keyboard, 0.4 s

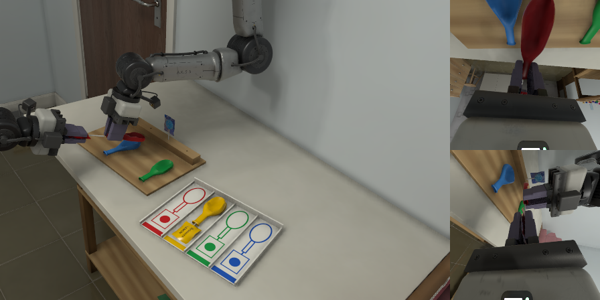R -294 558 833, 77 34 54, 28 -94 20, 6. L -223 579 881, -28 94 -19, 57 0 -82, 13. Base. Camera 1470, 6 56 83, 99 -11 0

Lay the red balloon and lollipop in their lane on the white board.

R> d2 f1 w2 x6 L> x13
